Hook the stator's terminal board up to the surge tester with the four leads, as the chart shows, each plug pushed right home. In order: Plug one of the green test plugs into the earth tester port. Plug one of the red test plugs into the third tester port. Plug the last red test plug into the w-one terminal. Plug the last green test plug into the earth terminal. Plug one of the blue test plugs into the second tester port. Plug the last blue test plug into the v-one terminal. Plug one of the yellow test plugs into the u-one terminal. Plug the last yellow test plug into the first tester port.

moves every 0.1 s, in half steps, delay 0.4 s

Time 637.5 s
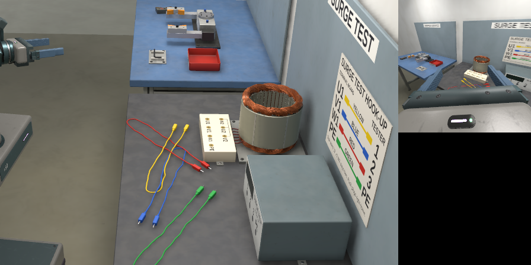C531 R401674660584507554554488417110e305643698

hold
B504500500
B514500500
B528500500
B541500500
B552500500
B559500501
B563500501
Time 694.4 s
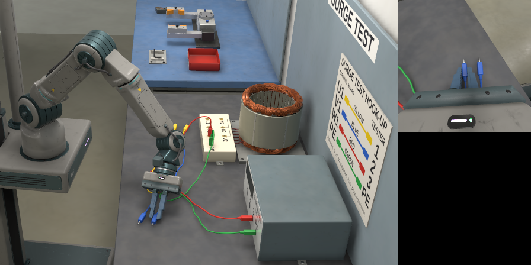C531 R480774586486570430402499520012e433664636

R567468503488432516500e482484509
R574478505488428516500
R579484508488426516500
R579488510488426516500
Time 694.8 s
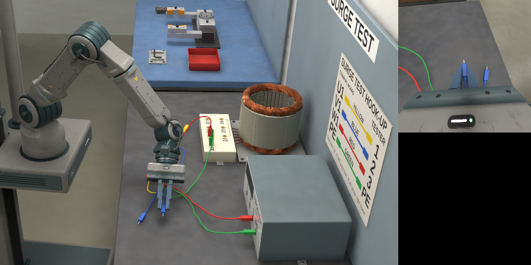C531 R489764586505566425401492487012e428660639

R580494512488426516500
R582500513488428516500
R584506513488428516500
R583510515488428516500
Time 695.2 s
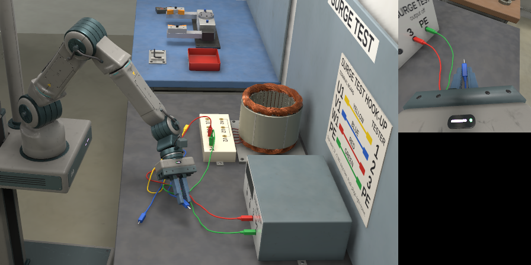C531 R505760588536562430423478440012e427658639

R580514514489432513500
R576518513491438513500
R563520510492452510500e509540448
R548518508495466505500e508536454
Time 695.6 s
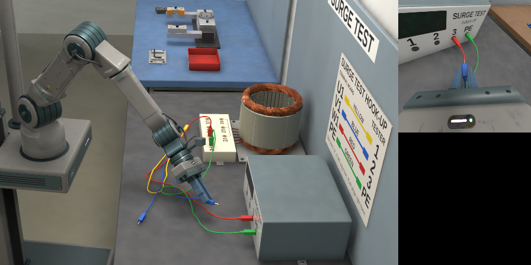C531 R525762591563562454472462412012e428661634

R530514504499480502500e507526471
R517508502e506516484
R508504500500498500500e502508493
Re501504498
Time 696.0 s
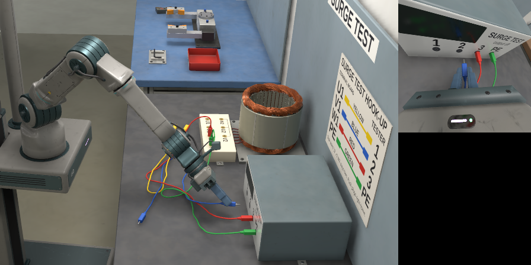C531 R536765593570565471502457410012e430669625

hold
hold
hold
hold
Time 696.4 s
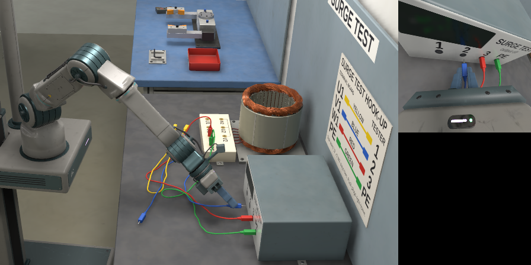C531 R538766594571565474506457410012e431671623

hold
R502500501
R505500503
R509500502
R511500501499498498500
R511500501
R509500502500500500500
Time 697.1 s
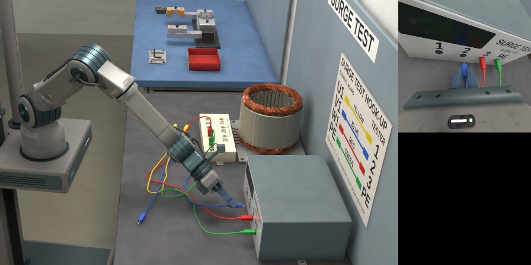C531 R539766594571565473505457410012e431671624

R511500501
R511500501
R510502499
R512502499
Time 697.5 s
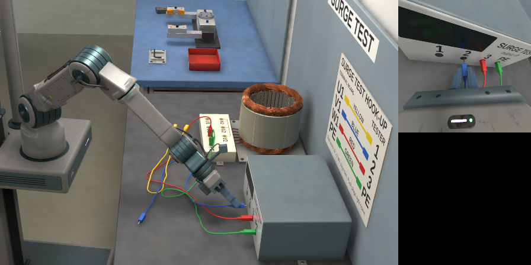C531 R541766594572565474506457410012e433672624

R512502499
R512502499
R515502500
R516502500
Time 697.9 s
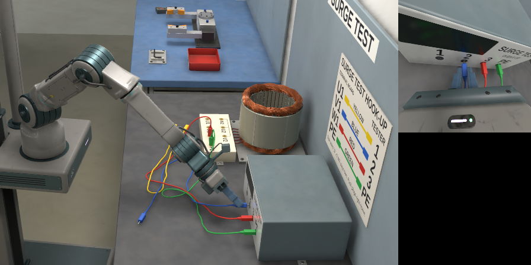C531 R543766594572565474506457410012e435672625

R518502499
R516502500
R518502499
hold
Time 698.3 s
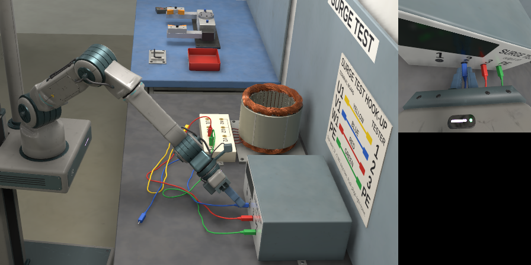C531 R545766594571565474506457410012e436673627

hold
R510502497
R502502499
R499502498
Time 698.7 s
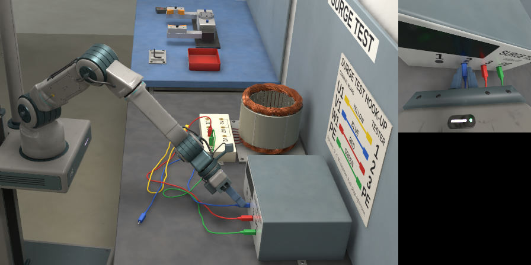C531 R545766594571565474506457410012e437673628

R502502499500500500518
R502502499500500500500
hold
hold
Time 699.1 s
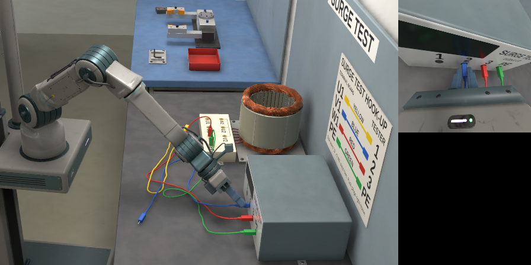C531 R545766594572565474506457410012e436673626

hold
hold
R492488502
R483472505500502500500
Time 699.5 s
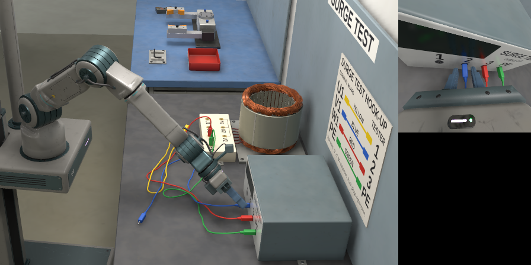C531 R545766594572565474506457410030e436673626

R462454506502512499500
R446446508506524498500
R427446507510542497500
R411454501514558496500
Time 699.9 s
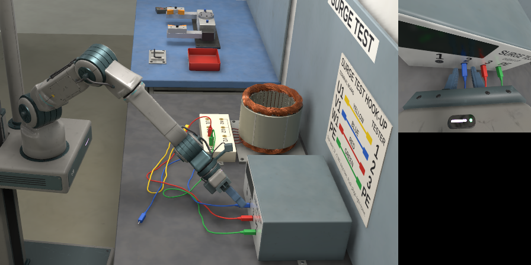C531 R543764595571565473505457410030e434671627

R401468495515570494500e482450602
R394482491516576491500
R391496488516580490500
R392502490514580490500
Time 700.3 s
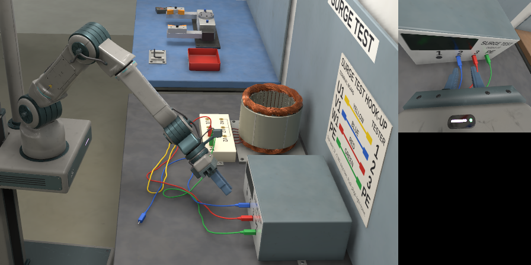C531 R526752596561566456473465410030e429658644

R392508492513580488500
R392514492510580485500
R394518491506580484500
R398522490504580484500
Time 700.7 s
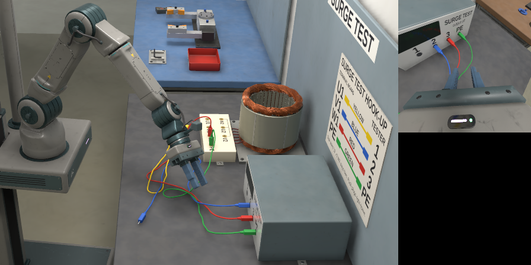C531 R504751594535568435426477436030e424651656

R406530490504576484500
R418536489502570485500
R435538489499556488500
R456536489498542492500
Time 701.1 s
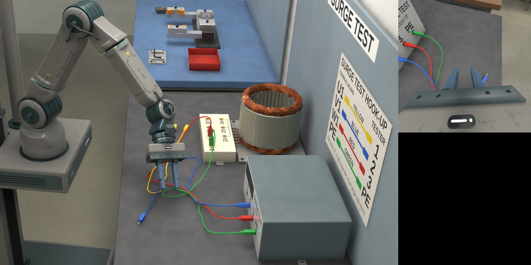C531 R485754592508569428403489479030e423651658

R475526492499524496500
R488516495499510498500
hold
R498502501
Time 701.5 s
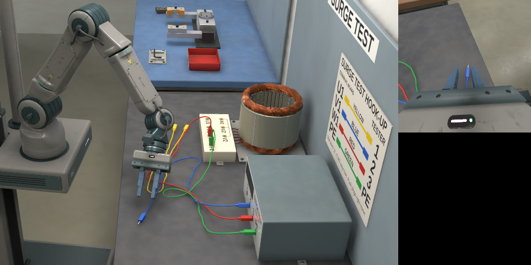C531 R471761590484569429402499520030e428654656

hold
hold
hold
hold
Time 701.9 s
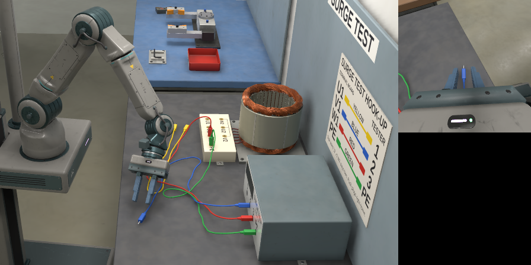C531 R469763589482569430403500525030e430655655

hold
R503528495500504500500
R504552493498506501500
R506552490498506501500
R504534493498506501500
R503522495
R504518499
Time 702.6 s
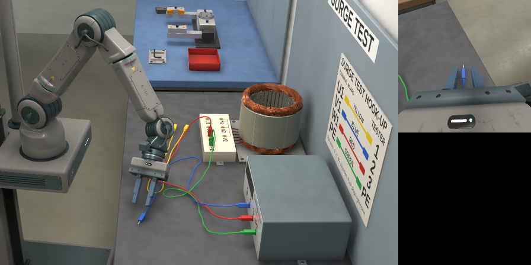C531 R470770588479569430404499527030e434658654

R501514502
R498510501
R500506500
hold
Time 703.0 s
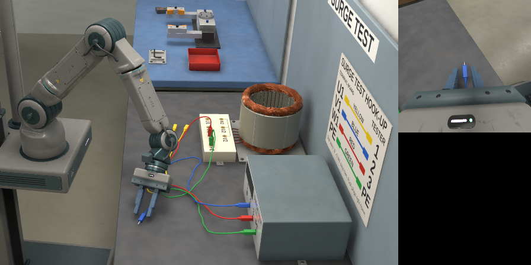C531 R470775587478568430404499530030e439662653

hold
R500504500502500499470
hold
hold
hold
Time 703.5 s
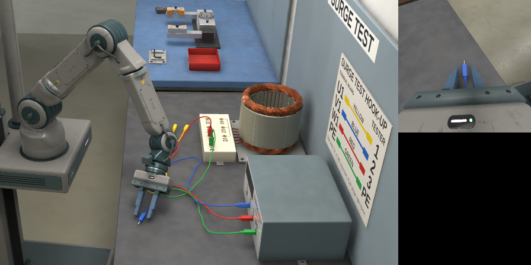C531 R470776587478568430404499530030e440663653

hold
hold
R502490499
R503474503
R504446514505502497500
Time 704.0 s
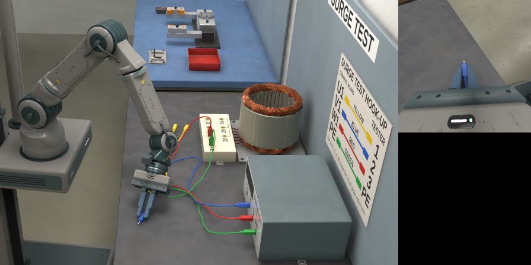C531 R470776587478568430405499530012e440663653

R507424527511504493500
R516408543518504489500
R522404558523506486500
R529408575528508482500
R532416589532510481500
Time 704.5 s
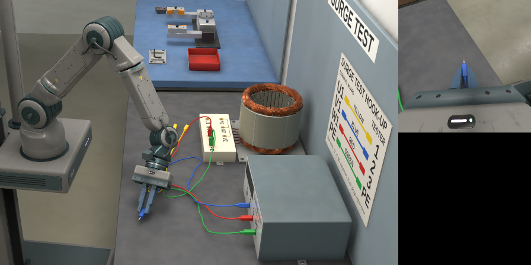C531 R471768589479570432405500530012e432657654

R537426598536510480500
R541434605538510479500
R544444610537510477500
R548452618537512477500
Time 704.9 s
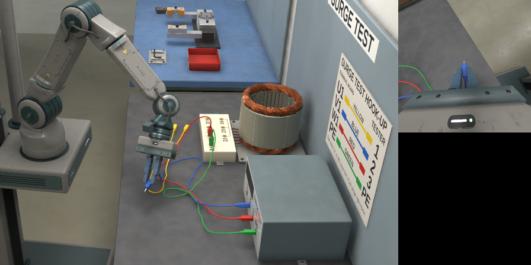C531 R477746605486585449407506536012e416647659

R549460621539512477500
R550468625539510477500
R552480625541510475500
R553490627541512475500
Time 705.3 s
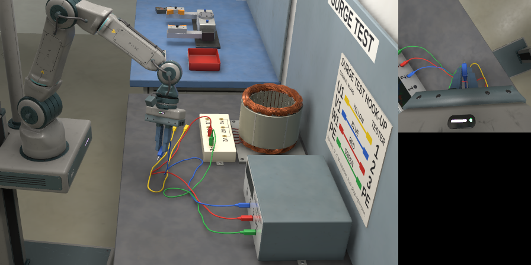C531 R485735625496595470411509544012e408644663

R555500626541512476500
R555510626541512476500
R554522624541512475500
R553534620539512475500
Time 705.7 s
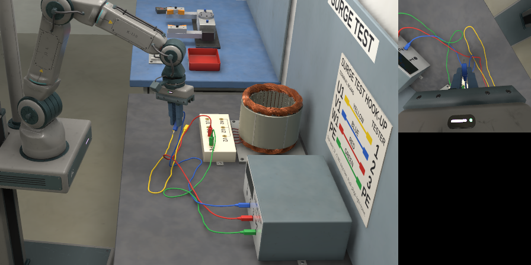C531 R496729655513599501417510555012e406643665

R551548613539512475500
R549560605537510477500
R545570589534510480500
R539574575528508482500e569538440
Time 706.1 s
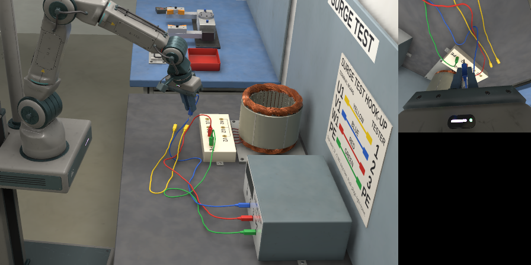C531 R507733681531591527424507564012e409644666

R529570552521508486500
R519558532514506492500
R511540518
R505524509
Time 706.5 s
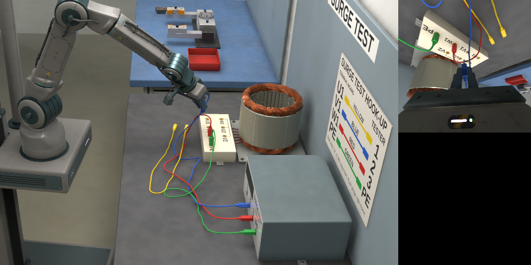C531 R517746700546577544429502570012e420649659

R501510504
hold
hold
hold
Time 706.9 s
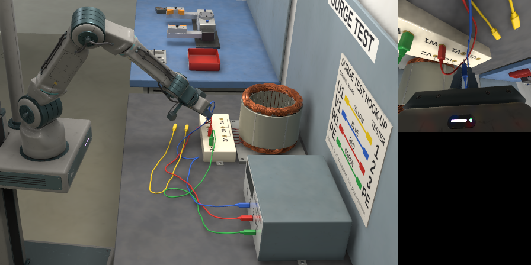C531 R520754705550572548431500572012e429655650

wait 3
R500502500
R502506499
R504510499
R502510499
R500512500
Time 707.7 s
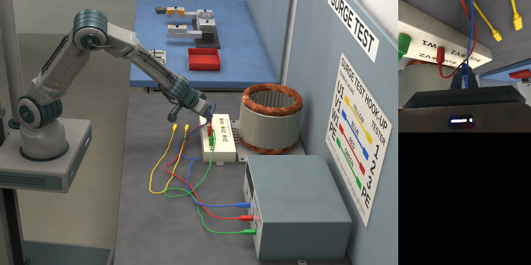C531 R520755705550572548431500572012e429656649

R500512500
R500510500
R500510500
R501514502
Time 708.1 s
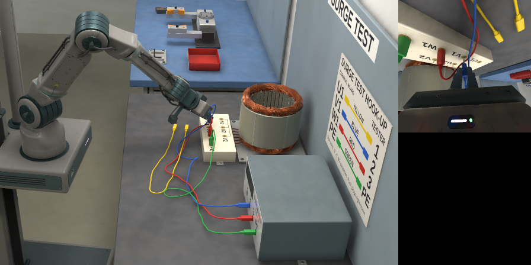C531 R520757705550572548430500572012e431657648

R502514501
R502514501
R502514501
R502516501
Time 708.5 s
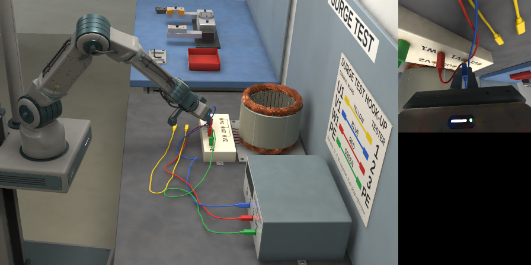C531 R520759705550572548431500572012e432659646

R502520501
R502522501
R502526501
hold
